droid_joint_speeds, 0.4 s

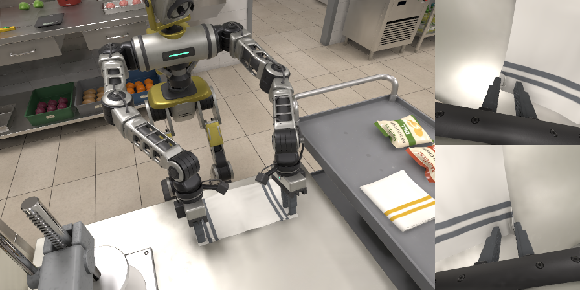R joints 87 5 -99 36 -95 66 -56, 674 -99 820, 34 0 -94, 94 1 34, 24. L joints 81 12 -79 37 70 -72 -64, 679 165 820, 32 0 -95, -95 -1 -32, 24. Torso joints 315. Camera 1062 -130 1498, -71 18 -68, 30 95 -6

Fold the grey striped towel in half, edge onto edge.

[-0.01, -0.01, -0.02, -0.02, -0.04, -0.07, 0.04, 0.78, -0.01, 0.00, 0.00, 0.01, -0.03, 0.07, 0.01, 0.79, 0.000]
